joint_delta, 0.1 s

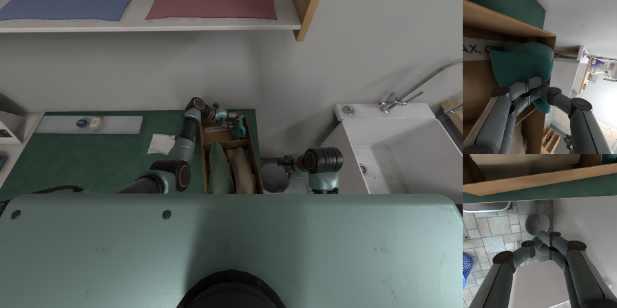R joints -24 4 139 6 -101 4, 326 -233 157, 25 5 -97, 97 0 25, 0, tips 0 -4 145, 12 5 146, -12 4 146. L joints 27 -9 57 43 -75 96, 583 -30 109, 12 -78 -62, 12 -61 78, 0, tips 0 7 143, 12 -5 144, -12 -5 147. Torso joints 852. Base. Head 0 66. Camera 113 -1 770, 41 0 -91, 0 -100 0

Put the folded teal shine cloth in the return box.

R500500500500500500501t500502500i500499500m500499499 L500502494486502500500t500481489i500513493m500520489 B500500500
